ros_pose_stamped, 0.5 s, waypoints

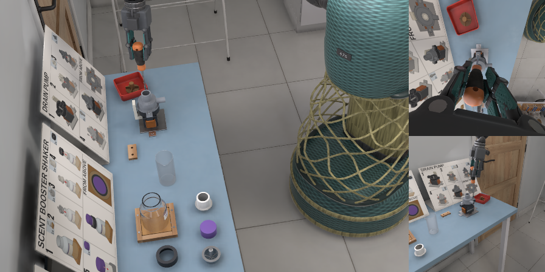R 775 -364 251, 16 14 -98, -60 80 1, 32. Camera 1584 916 1433, -43 -53 -73, -73 68 -6
pose: {position: {x: 0.7749, y: -0.3639, z: 0.2512}, orientation: {x: -0.315, y: 0.943, z: 0.040, w: 0.098}}
gripper: {position: 0.0321}

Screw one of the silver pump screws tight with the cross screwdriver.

pose: {position: {x: 0.7766, y: -0.3632, z: 0.2494}, orientation: {x: -0.318, y: 0.948, z: -0.010, w: -0.027}}
gripper: {position: 0.0000}
